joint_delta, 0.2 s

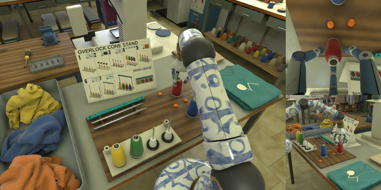R joints 14 56 -25 63 22 66 -97, 598 -261 107, 0 0 -100, 51 86 0, 58, tips 0 -37 146, 32 18 147, -32 19 147. Torso joints 540. Base. Camera 28 261 732, 63 -33 -70, -47 -88 -1

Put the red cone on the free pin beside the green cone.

R500498502503497497501499t500500500i500500500m500500500 B500500500
